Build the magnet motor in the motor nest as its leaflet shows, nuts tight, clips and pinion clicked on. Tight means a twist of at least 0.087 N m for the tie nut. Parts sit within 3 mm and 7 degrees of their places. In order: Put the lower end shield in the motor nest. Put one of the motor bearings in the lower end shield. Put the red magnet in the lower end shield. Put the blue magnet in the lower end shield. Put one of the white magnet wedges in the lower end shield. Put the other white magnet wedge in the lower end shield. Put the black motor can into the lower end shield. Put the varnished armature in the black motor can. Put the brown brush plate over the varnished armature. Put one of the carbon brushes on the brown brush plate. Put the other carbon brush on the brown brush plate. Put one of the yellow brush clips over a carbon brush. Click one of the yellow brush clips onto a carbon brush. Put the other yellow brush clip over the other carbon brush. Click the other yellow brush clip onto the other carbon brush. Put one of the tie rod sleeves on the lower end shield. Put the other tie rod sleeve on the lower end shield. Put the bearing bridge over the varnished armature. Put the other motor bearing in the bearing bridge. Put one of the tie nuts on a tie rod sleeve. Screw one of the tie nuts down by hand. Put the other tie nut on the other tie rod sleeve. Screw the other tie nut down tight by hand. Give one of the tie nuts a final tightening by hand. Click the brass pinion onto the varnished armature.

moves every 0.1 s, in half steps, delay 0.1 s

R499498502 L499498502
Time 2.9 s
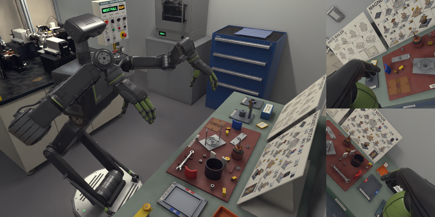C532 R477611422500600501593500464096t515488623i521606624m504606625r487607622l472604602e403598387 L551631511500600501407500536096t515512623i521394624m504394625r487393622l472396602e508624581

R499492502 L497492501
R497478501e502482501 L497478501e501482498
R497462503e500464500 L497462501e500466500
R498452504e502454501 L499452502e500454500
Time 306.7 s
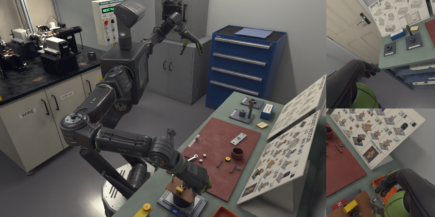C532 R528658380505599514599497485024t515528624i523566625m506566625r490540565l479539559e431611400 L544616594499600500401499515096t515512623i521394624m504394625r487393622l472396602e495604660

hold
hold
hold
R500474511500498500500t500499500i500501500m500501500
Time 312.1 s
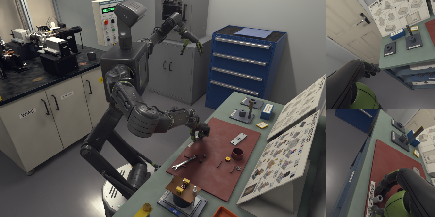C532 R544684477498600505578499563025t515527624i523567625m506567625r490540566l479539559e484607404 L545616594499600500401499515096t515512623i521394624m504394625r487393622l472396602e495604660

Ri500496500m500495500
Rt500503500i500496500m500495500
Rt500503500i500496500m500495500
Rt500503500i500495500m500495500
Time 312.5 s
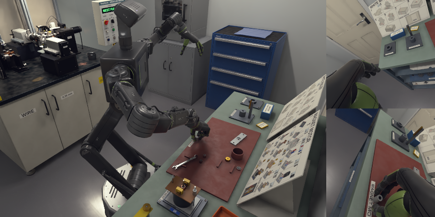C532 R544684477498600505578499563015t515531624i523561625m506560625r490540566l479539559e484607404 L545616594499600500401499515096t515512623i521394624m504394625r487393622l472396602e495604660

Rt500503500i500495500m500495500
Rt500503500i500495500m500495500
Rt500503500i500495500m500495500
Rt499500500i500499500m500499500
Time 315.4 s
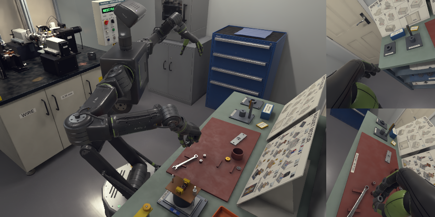C532 R524654430501600505581497559004t515536624i524555625m506554625r490542556l478542551e434610399 L544616594499600500401499515096t515512623i521394624m504394625r487393622l472396602e495604660

R460466403497504501500e464520513
R460468403497504501500
R460472403499504502500
R463490407
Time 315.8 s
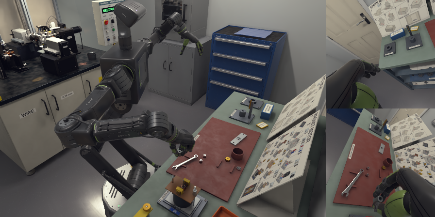C532 R515648409502600504582496557004t515536624i524555625m506554625r490542556l478542551e425615402 L544616594499600500401499515096t515512623i521394624m504394625r487393622l472396602e494604660

R467510417500502500500
R478530448
R490540476499502502500
R499526493
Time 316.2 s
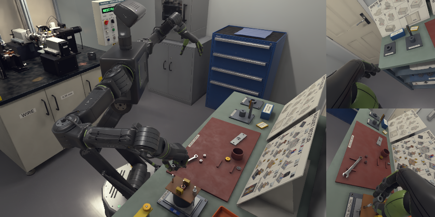C532 R510651395502600505583495556004t515536624i524555625m506554625r490542556l478542551e423616403 L544616593499600500401499515096t515512623i521394624m504394625r487393622l472396602e494604660

R500508500
hold
R499498502
R499498502498500499500
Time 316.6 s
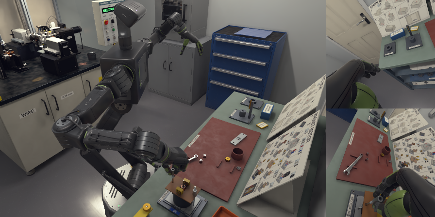C532 R510654394502600505583496555004t515536624i524555625m506554625r490542556l478542551e423615403 L544616594499600500401499515096t515512623i521394624m504394625r487393622l472396602e495604660

hold
R499502502
R499508502502502496500e494512504
R501512503
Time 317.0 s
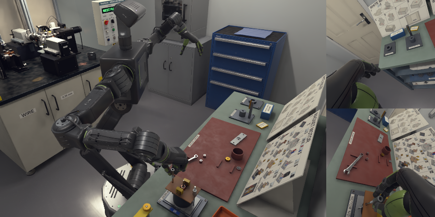C532 R509654394502600504583496555004t515536624i524555625m506554625r490542556l478542551e422616403 L544616594499600500401499515096t515512623i521394624m504394625r487393622l472396602e495604660

R499510502499500497500
R499506502
hold
R502500501
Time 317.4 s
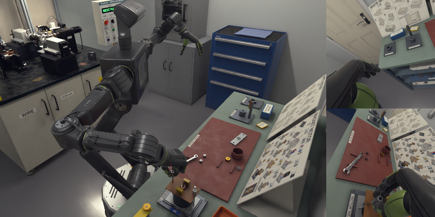C532 R509656394504600504584494555004t515536624i524555625m506554625r490542556l478542551e421617404 L544616593499600500401499515096t515512623i521394624m504394625r487393622l472396602e495604660

hold
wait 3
R501498503
hold
R501498503
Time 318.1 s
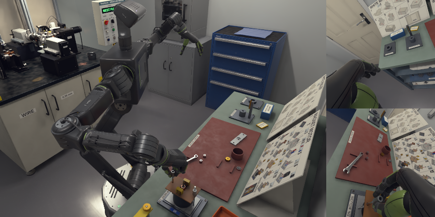C532 R510656394504600504584494555004t515536624i524555625m506554625r490542556l478542551e421617404 L544616594499600500401499515096t515512623i521394624m504394625r487393622l472396602e495604660

hold
hold
R501512503
R501526503502500501500
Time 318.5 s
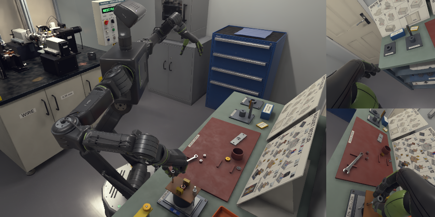C532 R510657395504600504584494555004t515535624i524555625m506554625r490542556l478542551e421617404 L544616594499600500401499515096t515512623i521394624m504394625r487393622l472396602e495604660

R500532500
R502532501
R501526503
R499516502
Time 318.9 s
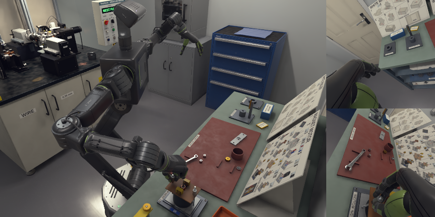C532 R510664394504600505584494555004t515535624i524555625m506553625r490542556l478542551e421617404 L544616593499600500401499515096t515512623i521394624m504394625r487393622l472396602e495604660

hold
R501502503
hold
hold
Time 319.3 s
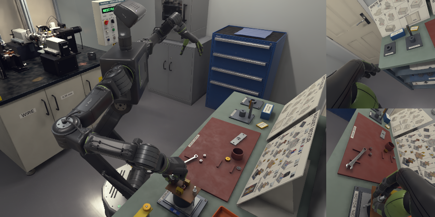C532 R510666395504600505584494554004t515535624i524555625m506553625r490542556l478542551e421617404 L544616594499600500401499515096t515512623i521394624m504394625r487393622l472396602e495604660

Rt500509497i499496499m500496498r500501500
Rt500503499i500499499m500499499
Rt500499500i500501500m500501500r500499500
Rt500497500i500503500m500503500r500499500
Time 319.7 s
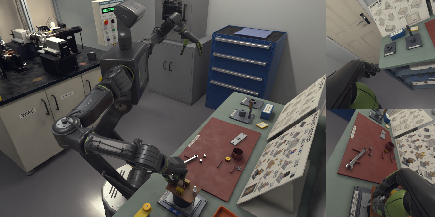C532 R510666395504600505584494554005t515534624i524555625m506554625r490543556l478542551e421617404 L544616594499600500401499515096t515512623i521394624m504394625r487393622l472396602e495604660

R500498500t500495500i500505500m500505500
Rt500491500i500510500m500513500r500500503l500499501
Rt500494500m500510500r500499504l501498505
Rt500498500r500499507l500499504
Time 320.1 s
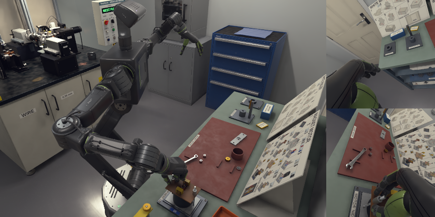C532 R510666395504600505584494555021t515527624i524563625m506563625r490541558l478541552e421617404 L544616594499600500401499515096t515512623i521394624m504394625r487393622l472396602e495604660

Rl500499503
Rr500500504l500500502
R499496502
R499488502r500500502l500500502
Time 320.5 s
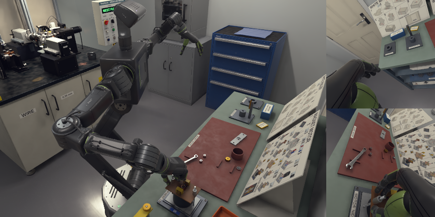C532 R510666394504600505584494554024t515527624i524566625m506567625r490541564l478540557e421617404 L544616594499600500401499515096t515512623i521394624m504394625r487393622l472396602e495604660

R499476502
R501460503l500500502
R501450503l501500501
R502452501e505502498
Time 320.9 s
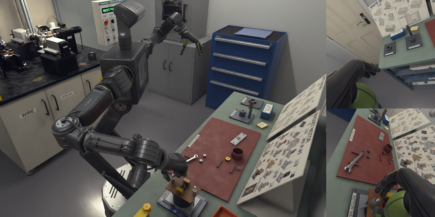C532 R510659395504600505584494555024t515527624i524566625m506567625r490541566l478540559e421617404 L544616594499600500401499515096t515512623i521394624m504394625r487393622l472396602e495604660

R500462500l501499501e505502498
R500476500e503500499
Re500498500
hold
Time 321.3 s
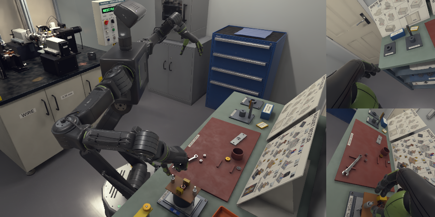C532 R510653395504600505584494555024t515527624i524566625m506567625r490540566l479539560e422617404 L544616594499600500401499515096t515512623i521394624m504394625r487393622l472396602e495604660

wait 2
Rt499496501i499506502m500496498
Rt499484502i497519503m499484486
Rt500471501i494531501m499479469
Rt501467498i495531497m500482460
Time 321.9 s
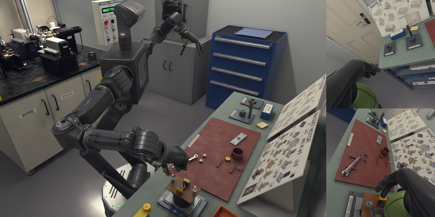C532 R510653395504600505584494555030t514522626i523574627m506560621r490540566l479539560e422617404 L544616594499600500401499515096t515512623i521394624m504394625r487393622l472396602e495604660

Rt501476496i494520495m501494466
Rm501499481
hold
Rm500500497
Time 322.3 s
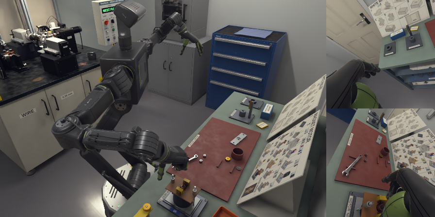C532 R510653395504600505584494555069t515489623i516603625m506544577r490540566l479539560e422617404 L544616594499600500401499515096t515512623i521394624m504394625r487393622l472396602e495604660

Rm500500499
hold
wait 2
R509474510500504500500t500515502i500489501
R523452523500510500500t500517499i500488500
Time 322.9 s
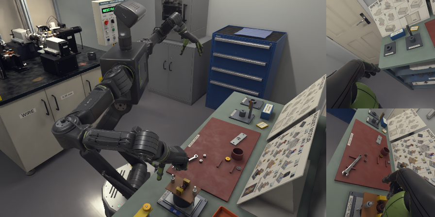C532 R510653395504600505584494554070t515488623i515602625m506544575r490540566l479539560e422617404 L544616594499600500401499515096t515512623i521394624m504394625r487393622l472396602e495604660

R546462545497522501500t500516496i500489499
R568486565497532501500t500511490i500491489
R579504576496536498500t500511484i500488482
R581516577496536498500t501512487i501490485
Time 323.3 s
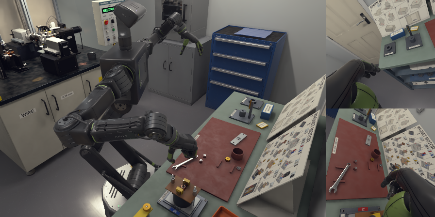C532 R521646405504600503592495539039t516509617i515584620m506544575r490540566l479539560e425614402 L544616594499600500401499515096t515512623i521394624m504394625r487393622l472396602e495604660

R579522576498538499500t501512492i501490492
R579524576498538499500t500501500i500500501
R579524576498536499500t500507498i501493498m500500498r500500498l500501498
R579522574498536499500t500500499i501497499m500500499r499500500l500500499
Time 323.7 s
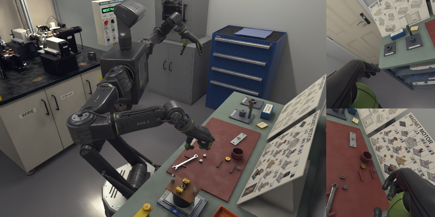C532 R538651421503600501599496512025t516520608i516575609m506544574r490540566l479539560e437608398 L544616594499600500401499515096t515512623i521394624m504394625r487393622l472396602e495604660

R579522574496538500500t500507497i501491496m500500498r500500498l500500498e624460500
R581522577496538500500t500498500i500499500m500500501r500500501l500500501e639460510
R579520574496538498500t501505499i501493499m500500499r500500499l500500499e640466524
R577524575498538499500t500499501i499502502m500500501r500500502l500500501
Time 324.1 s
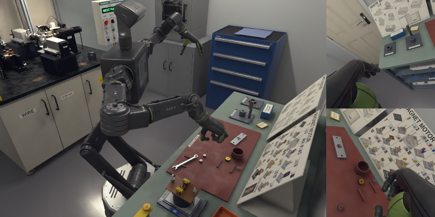C532 R555657438502600499599498486018t516523606i517569606m506544573r490540565l479539559e464600398 L544616594499600500401499515096t515512623i521394624m504394625r487393622l472396602e495604660

R578522574497538501500m500500501r500500501
R578520574497538501500t500498501
R578520574498538499500i500502500e627496581
R578520574498538499500e616500592
